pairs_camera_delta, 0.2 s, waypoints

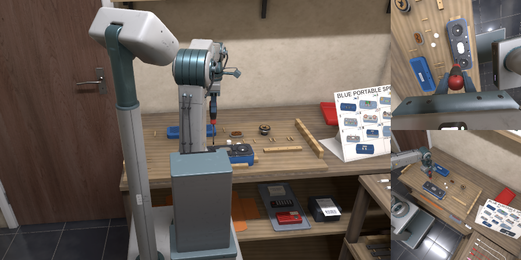R 72 -90 1286, 1 86 50, -5 50 -86, 31. Base. Camera 820, -2 -87 -49

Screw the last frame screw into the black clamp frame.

position x=+0 y=+0 z=+0 rotation rx=-0.3 ry=-24.5 rz=-13.9 grip=-31
